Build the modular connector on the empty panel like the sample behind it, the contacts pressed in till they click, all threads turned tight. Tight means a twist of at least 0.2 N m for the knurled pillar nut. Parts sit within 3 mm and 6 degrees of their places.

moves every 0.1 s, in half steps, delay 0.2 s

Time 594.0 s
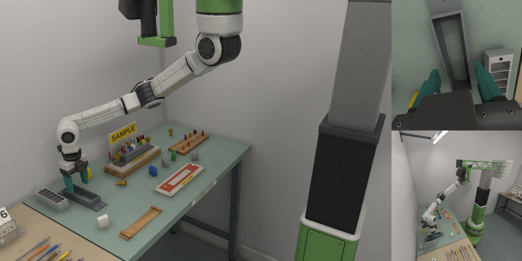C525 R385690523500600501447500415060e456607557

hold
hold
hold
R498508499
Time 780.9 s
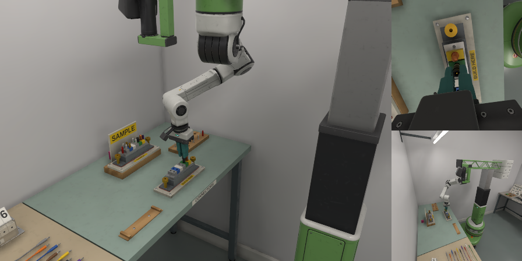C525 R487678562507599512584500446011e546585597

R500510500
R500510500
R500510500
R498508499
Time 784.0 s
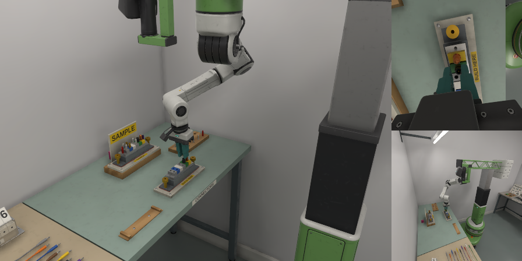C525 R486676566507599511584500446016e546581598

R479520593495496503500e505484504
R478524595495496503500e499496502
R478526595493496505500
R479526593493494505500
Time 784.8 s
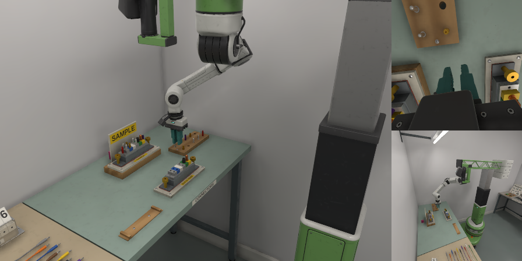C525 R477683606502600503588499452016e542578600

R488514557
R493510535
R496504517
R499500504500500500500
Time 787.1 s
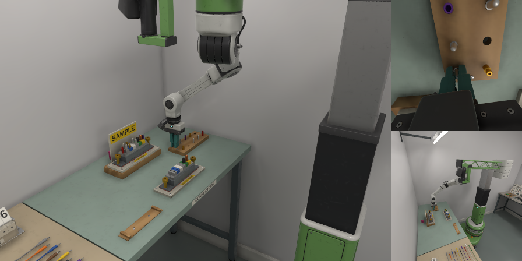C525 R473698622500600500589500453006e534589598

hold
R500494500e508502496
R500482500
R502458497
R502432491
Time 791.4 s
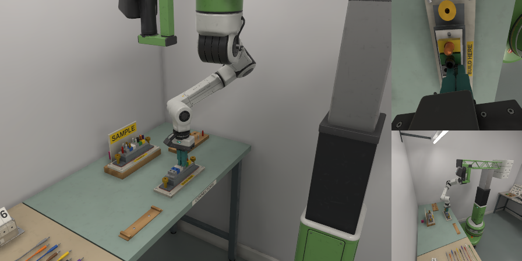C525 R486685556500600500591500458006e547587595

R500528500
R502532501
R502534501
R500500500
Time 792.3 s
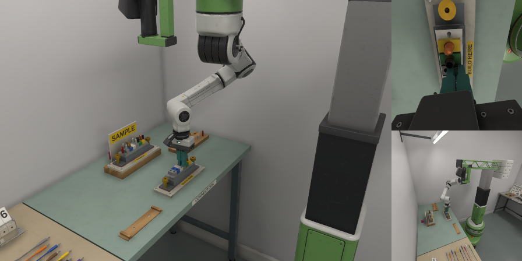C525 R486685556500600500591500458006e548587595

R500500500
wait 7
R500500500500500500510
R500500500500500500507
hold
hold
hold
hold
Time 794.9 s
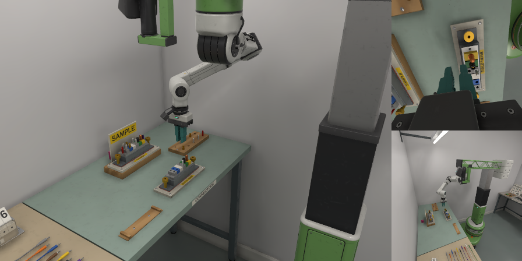C525 R483666580500600500583500444013e554570598

R488526601500522500500
R488526601502522501500
R491526601502522501500
R491528601502522501500
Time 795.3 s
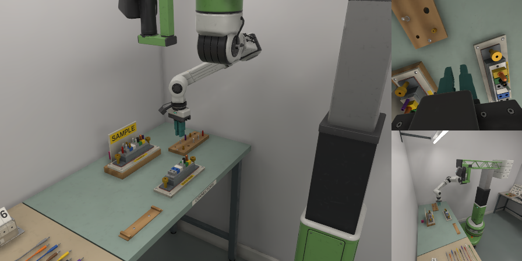C525 R481672602501600499572499431013e552572599

R489534597502522501500
R489544584500518500500
R492552565500516500500e464550494
R496548537502512501500e475540493
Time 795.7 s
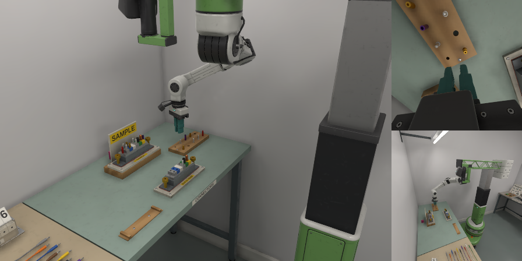C525 R479679624500600499560500420013e544579599

R500536513503506500500e484526495
R500516503
hold
hold
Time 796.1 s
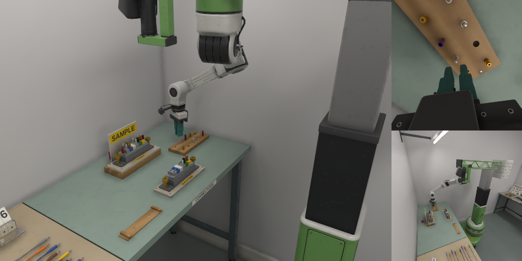C525 R478688631500600500554500416013e540585598

R500500500500500500500
hold
hold
R500508497
R500518497
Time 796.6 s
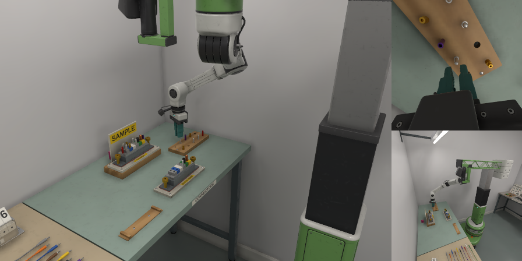C525 R478688631500600500554500416013e540585598

R500532500
R500542500
R498538499
R500524500
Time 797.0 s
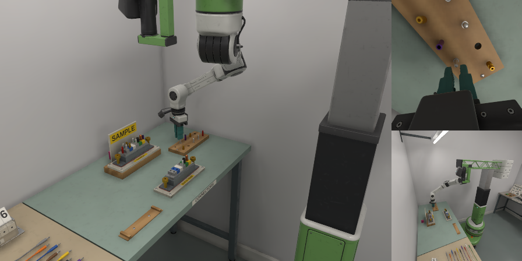C525 R478693631500600500554500416013e538590597

R502512501
hold
hold
hold
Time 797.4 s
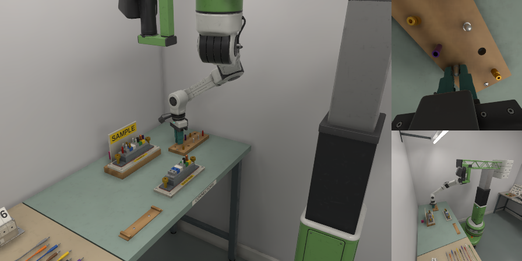C525 R478698631500600500554500416013e536592596

R500498500500500500487
hold
hold
hold
hold
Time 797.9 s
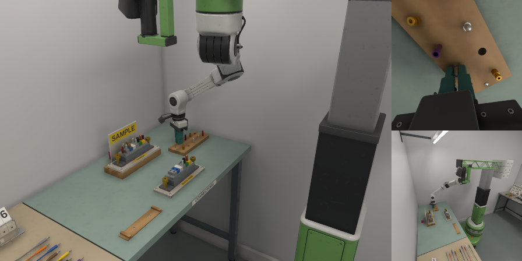C525 R478698631500600500554500416006e536592596

hold
R500492500
R500478500
R501452496
R500424487
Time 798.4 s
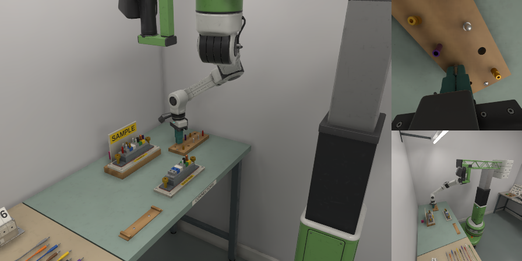C525 R478696631500600500554500416006e537590597

R502412468500504500500
R502416446500510500500
R503432423497516500500
R504454406497520500500e538474494
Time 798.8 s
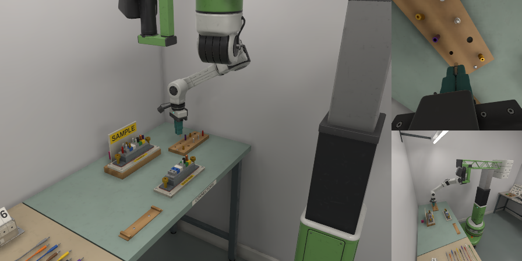C525 R478679624500600501551501414006e545578599

R505476394498522499500e530492491
R503492390500522500500e520504491
R503504390500522500500e513516490
R503512390498524499500
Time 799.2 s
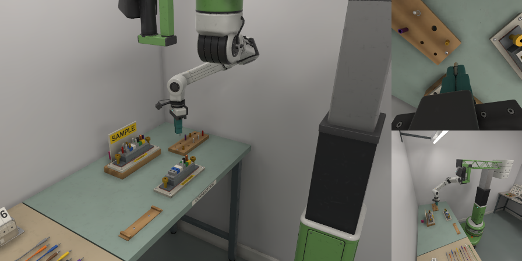C525 R479672602500600500537501407006e552575598

R503516390498524499500
R503518390500522500500
R504516393499520502500e503550480
R504516398500518500500e500556477
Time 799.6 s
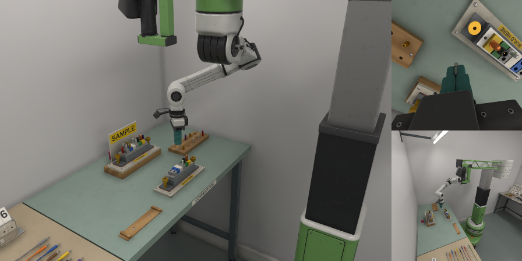C525 R480675578500600500520500402006e553582595

R504514418498514499500
R502510443498510499500
R502504468
R500502487500502500500
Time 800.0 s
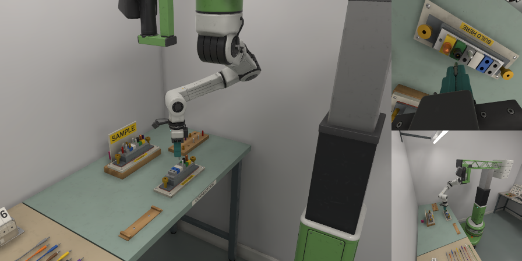C525 R481678561500600500510500400006e553591591

R500500497
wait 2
R500502500
R500506500
R500508500
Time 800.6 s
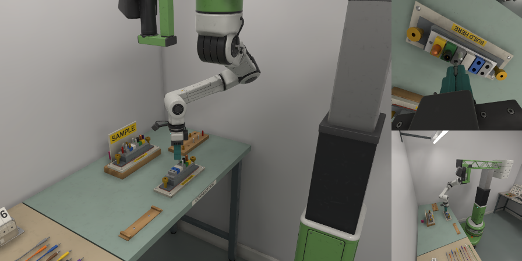C525 R481679559500600500509500400006e552593591

R500508500
R500508500
R500510500
R500510500
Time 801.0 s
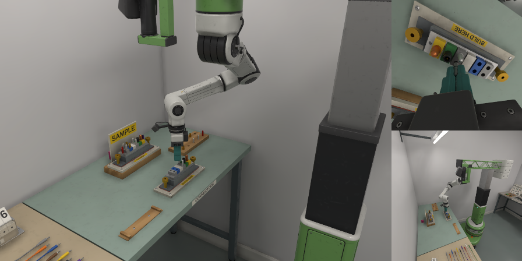C525 R481680559500600500509500400006e552593590

R500510500
R500510500
R500510500
R500508500
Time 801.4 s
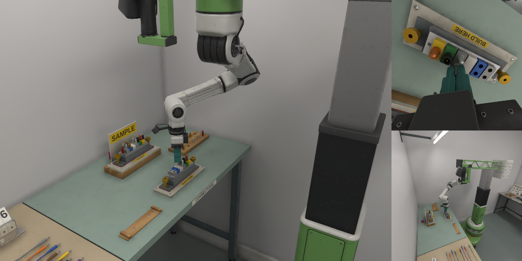C525 R481683559500600500509500400006e552594590

R500508500
R500510500
R500510500
R500514500
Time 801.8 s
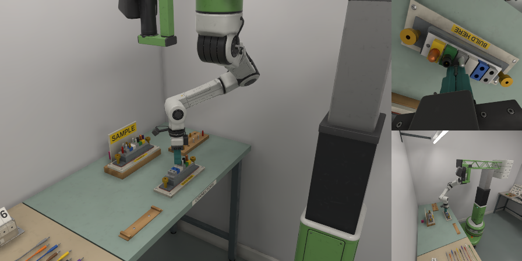C525 R481685559500600500509500400006e551595590

R501518498
R501522498
R502526501
R502530501
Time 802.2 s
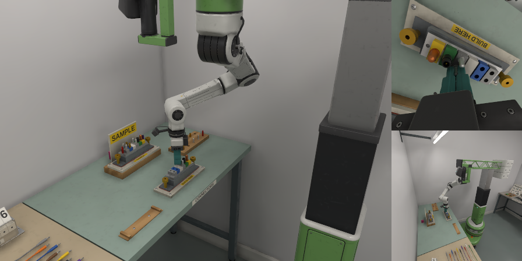C525 R480685559500600500509500400006e551595590

R502534501
R500500500500500500500
hold
hold
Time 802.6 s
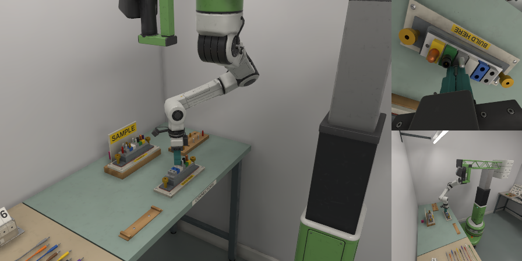C525 R480685559500600500509500400006e551595590

hold
hold
hold
R500500500502500501510
R501500498502500501508
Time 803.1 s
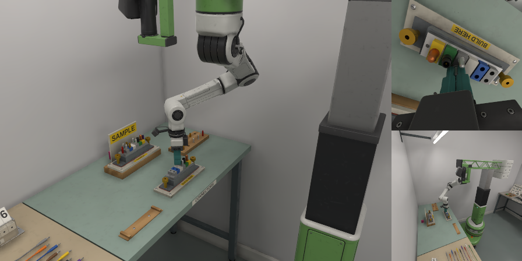C525 R480685559500600500509500400006e551595590

hold
hold
R502502501
hold
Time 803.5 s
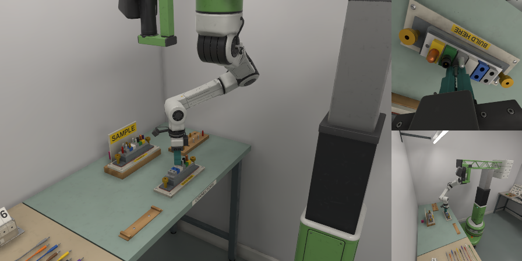C525 R481685559500600500509500400014e551595590

R500498500
R500486500
R500470500
R499444507
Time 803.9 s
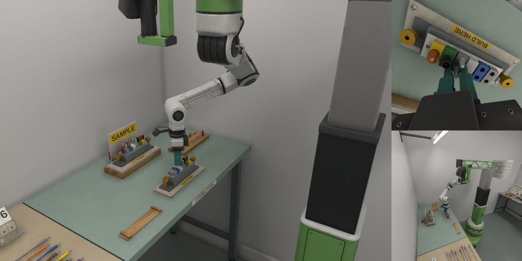C525 R481684559500600500509500400014e551594590

R500424516e514458514
R504434547500498500500e522448515
R506460579e523446513
R507492597498496499500e519458508
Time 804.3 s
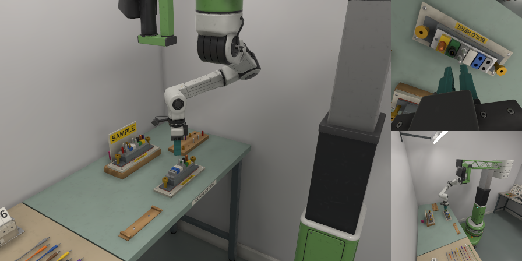C525 R481671564499600500509501400014e554586593

R505518599500494500500
R505536599500494500500
R507544597500496500500
R506548595500496500500
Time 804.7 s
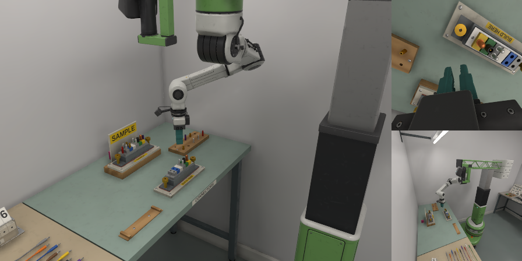C525 R482673585500600500513500401014e556579595

R506548592502496501500
R506546589502496501500e487524497
R507542585500496500500
R504530562
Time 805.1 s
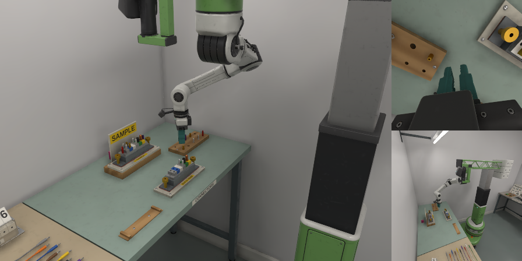C525 R483684606500600500516500401014e554582595

R503518541502498501500
R501510518
hold
R500500500
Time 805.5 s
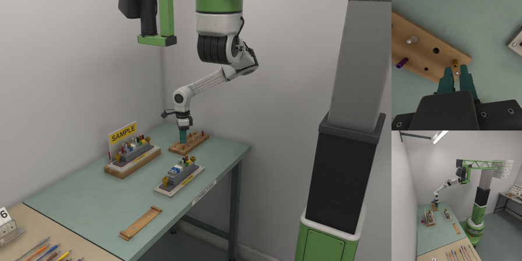C525 R484688615500600500517500402014e551585595

hold
hold
R500504500
R500512500
R500522500
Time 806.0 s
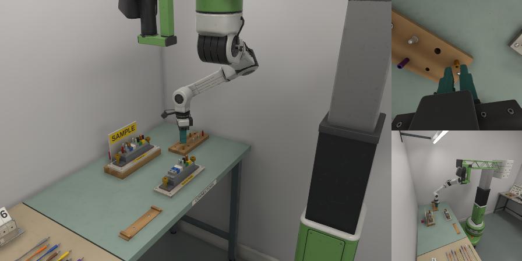C525 R484689616500600500517500402014e551585595

R500530500
R501526498
R500518497
R500508500
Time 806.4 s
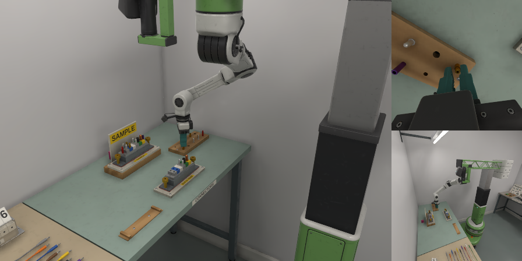C525 R484694615500600500517500402014e549589594

hold
R500500500
hold
R500500500500500500486
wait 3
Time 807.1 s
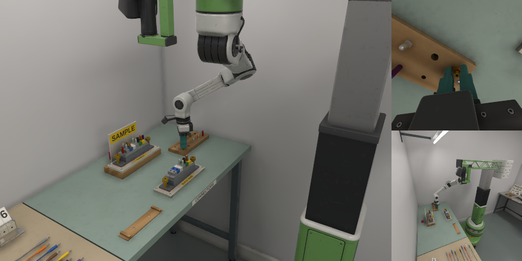C525 R484696616500600500517500402014e549590594

hold
hold
R500498500
R500486500
R500468497
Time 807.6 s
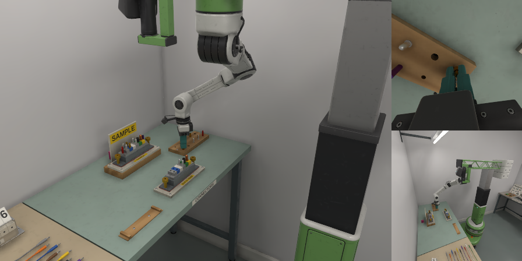C525 R484696616500600500517500402008e549590594

R500442487
R498420470e528454507
R497420446e530456504
R497434421498498499500e526462503
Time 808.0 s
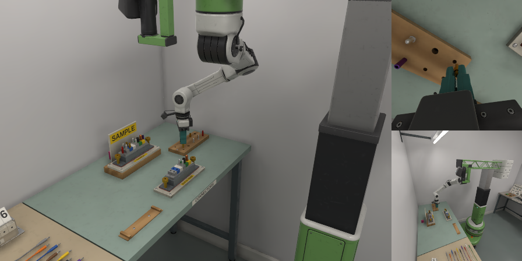C525 R484684612499600500517500402008e553582595

R497450405e517474501
R496462397498498499500e511488499
R495470391500498500500
R493474390500498500500
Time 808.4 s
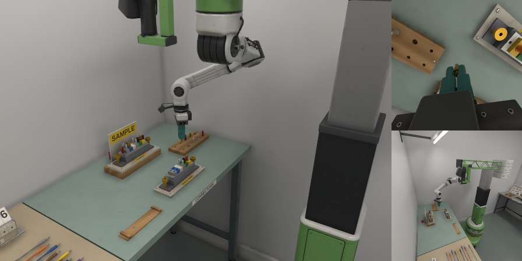C525 R483672593500600500519500402008e557576595

R495474391
R495474391498498499500
R495478391e474532500
R495488394500498500500e470546496
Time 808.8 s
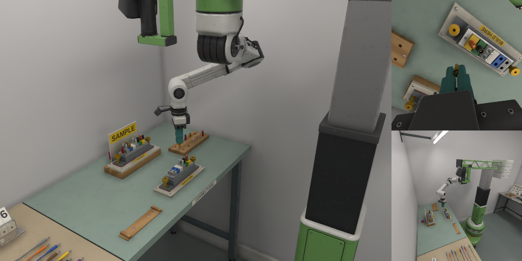C525 R482666569500600500520500402008e555578596

R496520409e466558491
R495552432500498500500e468562485
R497556459
R500542484
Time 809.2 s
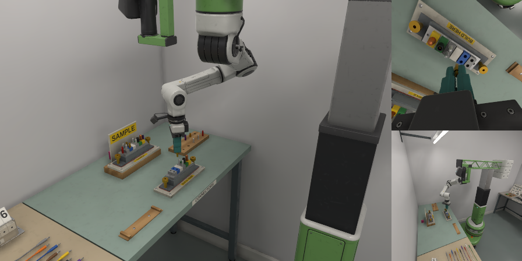C525 R481670550500600500521501402008e548590594

R501522498
hold
R500500500
hold
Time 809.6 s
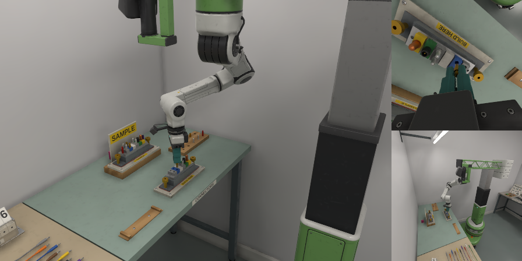C525 R481676548500600500521500402008e547593592

hold
R500502500
R500506500
R498510499
R498510499
R500510500
R500508500
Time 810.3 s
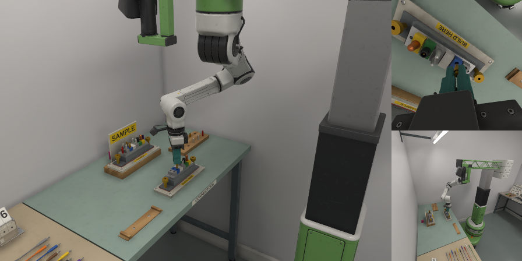C525 R480678548500600500521500402008e546594592

R500508500
R500510500
R500510500
R500508500
